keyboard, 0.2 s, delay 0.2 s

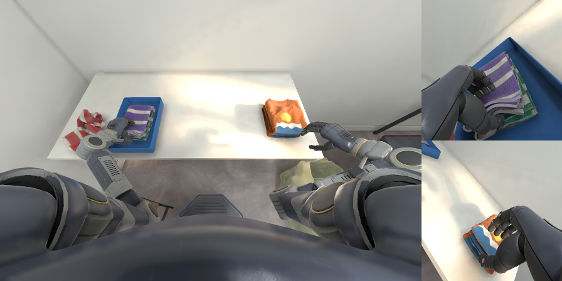R 387 489 263, -19 93 32, -46 -37 81, 44, tips 15 17 125, 21 76 125, 4 76 126, -13 77 122, -28 79 109. L -398 602 377, 0 95 30, 1 30 -95, 45, tips 15 -16 124, 21 -77 125, 4 -77 125, -13 -76 122, -28 -77 110. Base. Head 0 62. Camera 666, 0 88 47, 100 0 0

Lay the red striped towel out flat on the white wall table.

L> s5 k2 x1 thumb 0 -1 1
